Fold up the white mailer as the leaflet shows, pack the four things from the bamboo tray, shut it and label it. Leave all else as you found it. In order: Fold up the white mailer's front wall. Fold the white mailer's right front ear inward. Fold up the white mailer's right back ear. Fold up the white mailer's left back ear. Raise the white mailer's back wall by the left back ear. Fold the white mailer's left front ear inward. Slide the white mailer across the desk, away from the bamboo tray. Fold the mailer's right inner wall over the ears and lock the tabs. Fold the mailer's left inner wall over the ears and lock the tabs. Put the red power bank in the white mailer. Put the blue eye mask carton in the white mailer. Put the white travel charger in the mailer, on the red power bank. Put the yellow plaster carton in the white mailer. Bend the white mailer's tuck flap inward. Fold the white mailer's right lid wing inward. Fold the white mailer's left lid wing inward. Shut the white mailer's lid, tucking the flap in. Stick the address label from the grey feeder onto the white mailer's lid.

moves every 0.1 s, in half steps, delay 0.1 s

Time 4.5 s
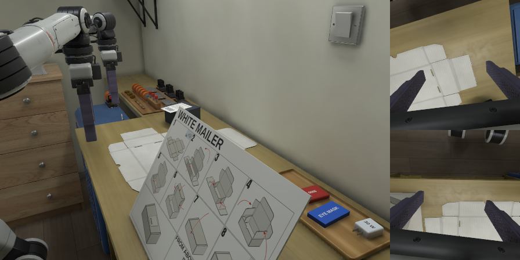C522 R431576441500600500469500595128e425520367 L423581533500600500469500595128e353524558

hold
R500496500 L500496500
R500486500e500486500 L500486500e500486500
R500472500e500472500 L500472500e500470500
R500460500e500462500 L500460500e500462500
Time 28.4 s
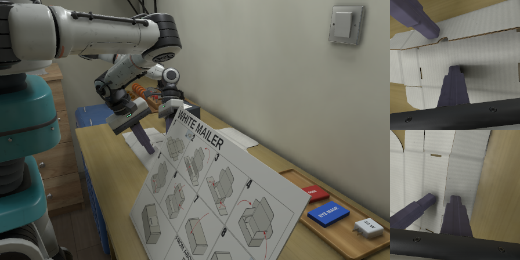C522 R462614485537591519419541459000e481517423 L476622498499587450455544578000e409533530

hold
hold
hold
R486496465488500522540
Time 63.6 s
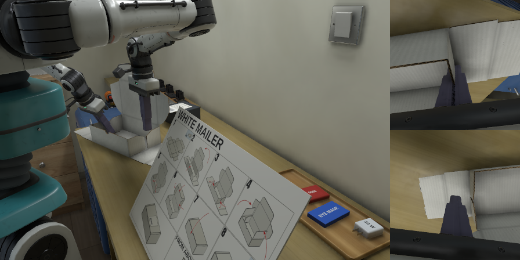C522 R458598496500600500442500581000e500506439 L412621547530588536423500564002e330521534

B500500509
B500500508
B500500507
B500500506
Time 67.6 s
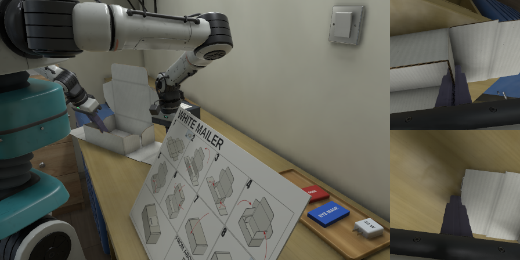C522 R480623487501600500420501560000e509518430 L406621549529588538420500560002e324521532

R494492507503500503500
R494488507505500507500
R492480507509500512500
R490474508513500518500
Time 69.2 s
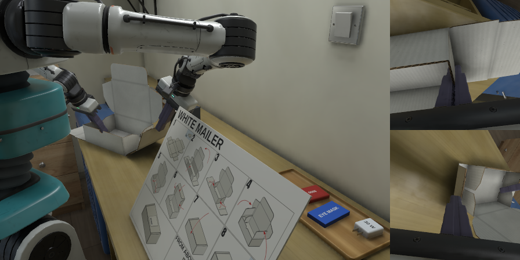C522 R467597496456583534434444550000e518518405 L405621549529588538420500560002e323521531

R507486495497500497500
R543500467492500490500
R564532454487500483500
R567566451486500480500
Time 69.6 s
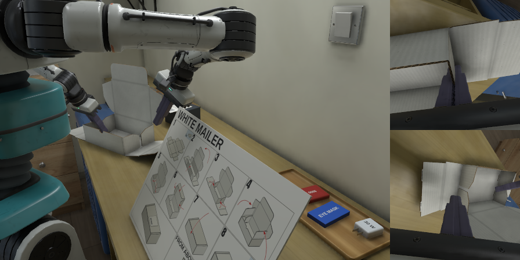C522 R468593496457584533433446551000e518515405 L405621549529588539420500560002e323521531

R555590460487500482500
R541598472488500485500e494518519
R517590489491500488500e490522536
R496572506495500493500
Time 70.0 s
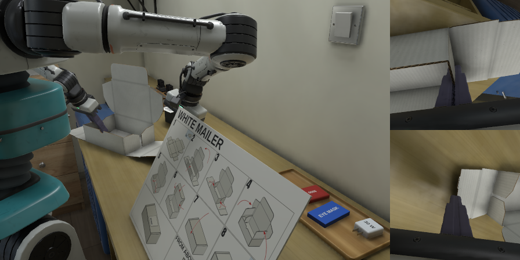C522 R480611487469592524427461555000e518518405 L405621549529588539420500560002e323521531

R472540523505500507500
R455508534517500521500
R451476535525500531500
R450452538528500534500
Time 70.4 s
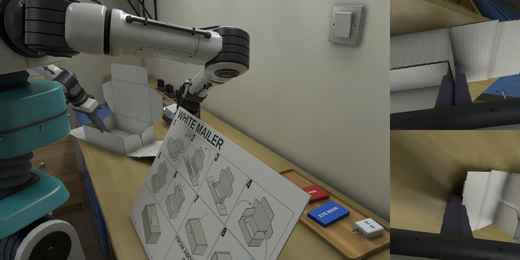C522 R475621490464590526429456554000e516525408 L405621549529587539420500560002e323521531

R457444533525500533500
R472446523521500528540
R486468514513500518540
R496488506505500507540
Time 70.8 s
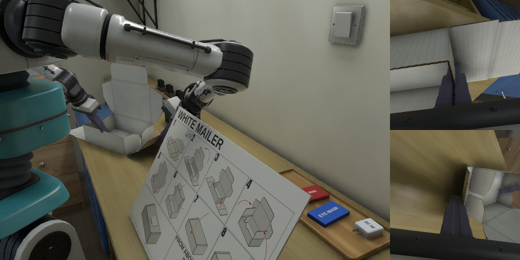C522 R467610497445572542442431543000e516530401 L405621549529587539420500560002e323521531

R498498501501500502540
hold
hold
hold
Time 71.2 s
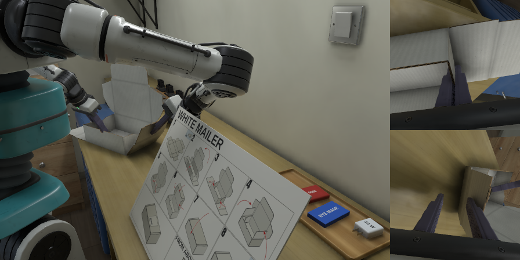C522 R466608497442569543445428542048e515531400 L405621549529587539420500560002e323521531

R501500502
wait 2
R483492517503500501500
R466484534
R452486544501500502500
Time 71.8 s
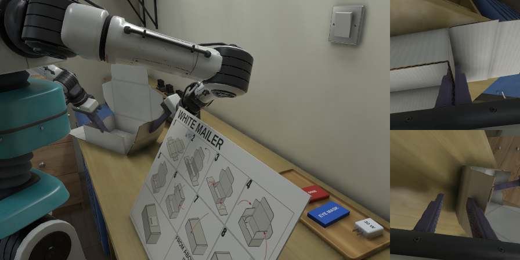C522 R465608498442569544445427541048e515531401 L405621549529587539420500560002e324521531

R448494543e490498553
R449494541499500498500
R452492537497500497500
R457490533493500492500
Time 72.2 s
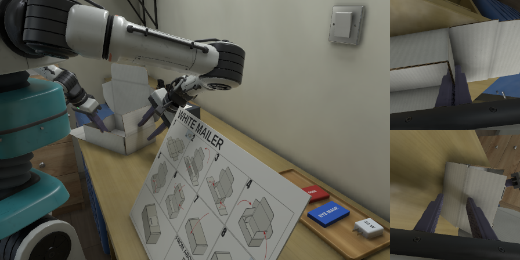C522 R453605508442569543445428541048e513531412 L405621549529587539420500560002e323521531

R462490529491500488500
R474494521
R490500508499500498500
hold
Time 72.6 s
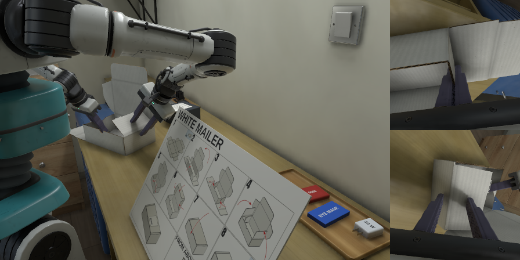C522 R446603513446574540441433544048e511526422 L405621549529587539420500560002e323521531

hold
R493510503485498482500
R488516507471498462500
R490526508465500453500
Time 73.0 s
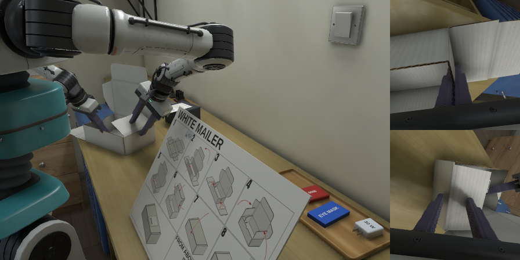C522 R445604514453581534435442548048e510523426 L405621549529587539420500560002e323521531

R497534503465502451500
R503540501462500450500e403464605
R506544500461500448500
R512548493463500448500
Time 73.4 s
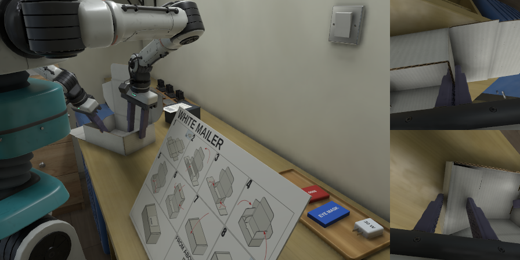C522 R445611515487599509421484559048e493512449 L405621549529587539420500560002e323521531

R520548486467500453486
R523530483478500470500
R520512486491500486460
R515504490496500495460
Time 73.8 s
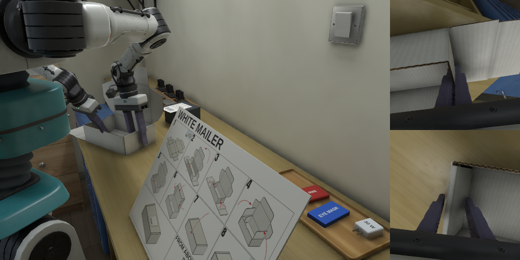C522 R447618512514598490421517559035e472516462 L406621549529587539420500560002e323521531

R511506494499500498490
R503508497497500497492
R503508497495500493492
R503508497491500488490
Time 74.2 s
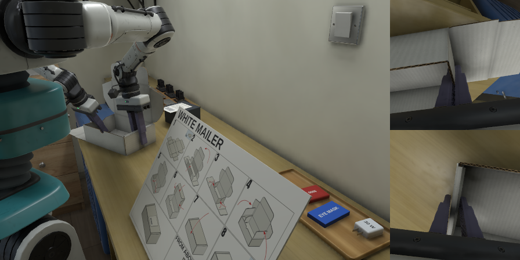C522 R449618511513599491421516559019e474515461 L406621549529587539420500560002e324521531

R504506499491500486481
R506508498489500487500
R505512496487500483500
R504514494484500480500e444538515
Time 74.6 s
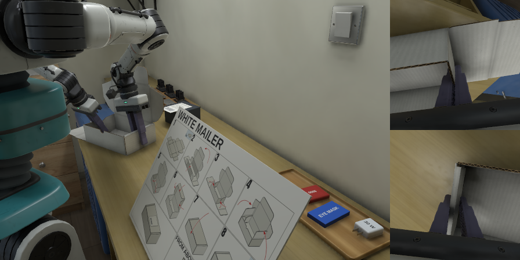C522 R449619511517598488422521558019e470516463 L406621549529587539420500560002e323521531

R506514493483500477500e440542512
hold
hold
R500512496501500502500 L500504496496502501526
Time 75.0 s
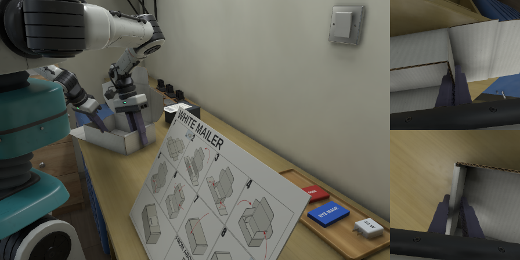C522 R450619511521597485422526558022e468519464 L406621549529587539420500560002e324521531

R497508499514500520500 L503498497
R496504500518502525500 L503498497497500503500
R496500500513502518500 L502490495
R497498499505500507500 L496456489
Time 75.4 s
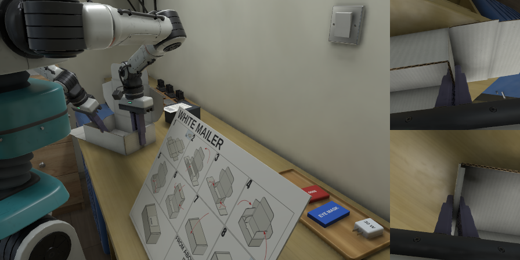C522 R448619512501600500420501560009e482517457 L406621549529588539420500560008e323521531

L487422483498500501500
L484408480e464452494
R503498497 L480414482497500503472e466450494
R519500478500498500500 L468448484486498509500e476458494
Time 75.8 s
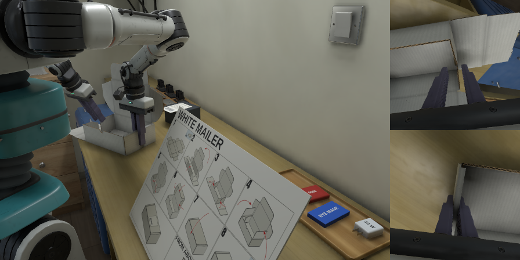C522 R448619512500600500420500560009e484517456 L404606546529588538420500560028e318514531

R537500456 L457484488478496515500
R542500448501496502500 L452500492473496519500
R540500448498496501500 L450504491471494520500
R540500448498496501500 L445516491468494523500
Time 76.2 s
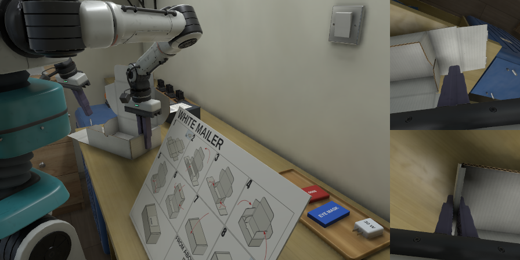C522 R456619503500600501418500558009e492514450 L394600543517596523418501558000e313507529

R542500448500496500500 L446536493466494524500
R542500448500496500500 L467568498473496519500
R537500452498496501500 L490590502483500513500
R524500472 L499564503494500507500
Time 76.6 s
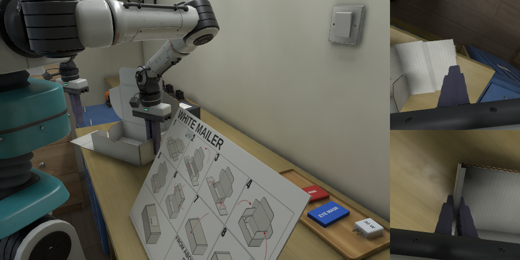C522 R465619491500600501416500555009e501511441 L384611542502600501416501555000e315508530

hold
R499500498
hold
hold
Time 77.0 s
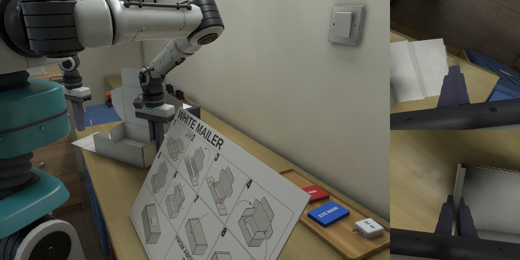C522 R467619489500600500416500555009e504511438 L385616542500600500416500554000e320512532

L500500500
hold
R499500498
L497498499
Le503492501
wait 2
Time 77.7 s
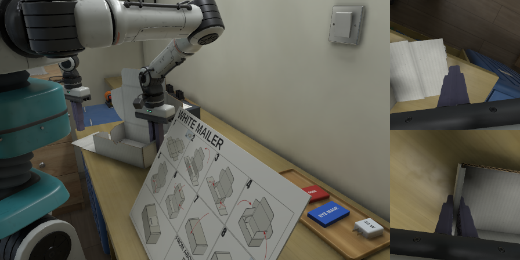C522 R467619489500600500416500555009e504511438 L384616542500600500416500554000e319511532

hold
L500514500
L501528497
L499534498
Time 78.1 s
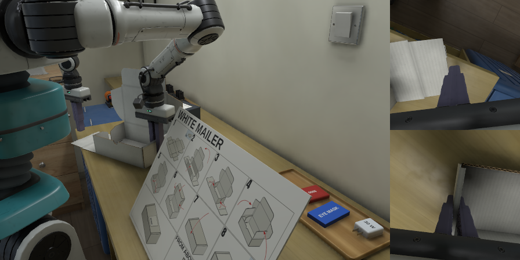C522 R467618489500600500416500554009e504511438 L384616542500600500416500554000e320512532

L501530497
L505520496
L509506495
L511500494
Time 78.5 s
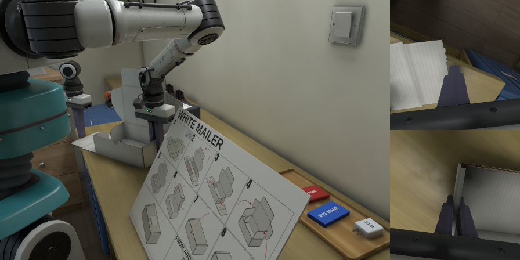C522 R467619489500600500416500554009e504511438 L385623541500600500416500555000e322515532

L510500492
L507498495
L507496495
R496500501 L505492496497500497500
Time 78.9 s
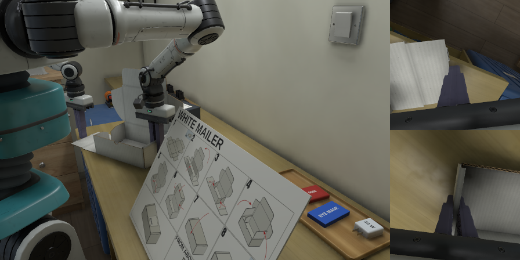C522 R467619488501600500416501554009e504511438 L386623540500600501416499554000e323515532

L505488496496500495500
L507480497493500488500
L509476495488500481500
L510470492482500475500
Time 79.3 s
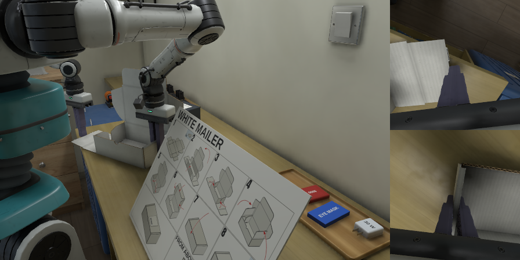C522 R467619488501600500416501554009e504511437 L386621540503600498416504554000e320514532

L512466491480500469500
L515462490479500467500
L519458488480500469500
L522456485481500473500
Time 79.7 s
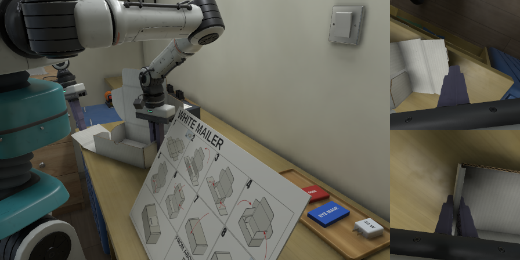C522 R467619488501600500416501554009e504511437 L388613539524596485419528552000e309514527

L526454484484500474500
L529454480487500477500e484496491
L532454477488500481500e492490497
L538458475490502485500e497496499
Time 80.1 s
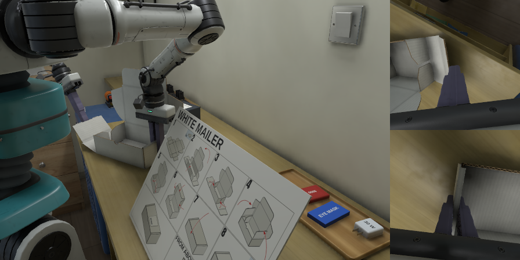C522 R467619488501600500416501554009e504511437 L393603536541588474426548547000e303514524

L539462474491502488500e503502501
L539468474495500491500e508496505
L530476478
L493486503501500504500
